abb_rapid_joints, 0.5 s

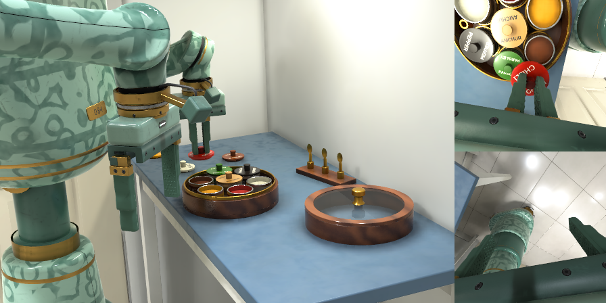R joints 80 59 -97 114 -130 93 -151, 386 -277 224, 0 0 -100, 0 -100 0, 110. L joints -26 8 13 135 67 -140 -8, 193 318 110, 0 1 -100, -84 -54 0, 13. Torso joints 518. Base. Camera 800 -1038 550, -36 89 -29, 93 36 -5
T_ROB_R: MoveAbsJ [80.3,59.4,-97.0,114.4,-129.8,92.6,-150.9], vmax, fine, tool0;
T_ROB_R: g_MoveTo 110.0;
T_ROB_L: MoveAbsJ [-25.9,7.7,12.9,134.7,66.5,-139.8,-7.5], vmax, fine, tool0;
T_ROB_L: g_MoveTo 13.4;
Set_torso [518.4];
Set_base [0.0,0.0,0.0];

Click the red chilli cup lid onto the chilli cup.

T_ROB_R: MoveAbsJ [80.2,59.4,-97.0,114.5,-129.8,92.5,-150.8], vmax, fine, tool0;
T_ROB_L: MoveAbsJ [-11.8,1.1,-4.3,125.8,59.6,-147.7,-0.8], vmax, fine, tool0;
T_ROB_L: g_MoveTo 0.0;
